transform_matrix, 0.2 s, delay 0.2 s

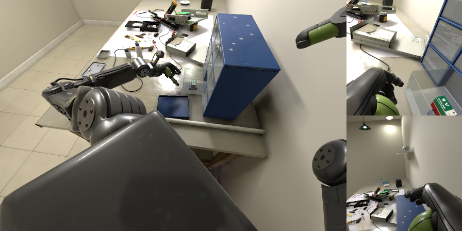R 292 92 1243, 1 81 -59, 87 29 41, 96, tips 15 -12 123, 21 106 124, 4 106 125, -13 107 122, -28 104 102. L 397 459 830, 52 -53 -67, -71 -71 1, 60, tips 15 5 125, 15 -98 126, 6 -43 74, -10 -41 63, -22 -39 59. Camera 61 58 1272, 32 42 -85, 80 -60 0
right matrix: -0.501 0.865 0.005 0.292 0.511 0.291 0.809 0.092 0.699 0.408 -0.588 1.243; gripper: 0.096; thumb: 0.015 -0.012 0.123; index: 0.021 0.106 0.124; middle: 0.004 0.106 0.125; ring: -0.013 0.107 0.122; little: -0.028 0.104 0.102
left matrix: 0.477 -0.708 0.521 0.397 -0.465 -0.706 -0.534 0.459 0.746 0.013 -0.666 0.830; gripper: 0.060; thumb: 0.015 0.005 0.125; index: 0.015 -0.098 0.126; middle: 0.006 -0.043 0.074; ring: -0.010 -0.041 0.063; little: -0.022 -0.039 0.059

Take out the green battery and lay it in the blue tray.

right matrix: -0.501 0.866 0.005 0.292 0.510 0.290 0.810 0.092 0.699 0.408 -0.587 1.243
left matrix: 0.427 -0.760 0.490 0.398 -0.562 -0.647 -0.516 0.459 0.709 -0.055 -0.703 0.839; gripper: 0.037; thumb: 0.015 -0.012 0.124; index: 0.015 -0.081 0.125; ring: -0.010 -0.040 0.067; little: -0.021 -0.039 0.060
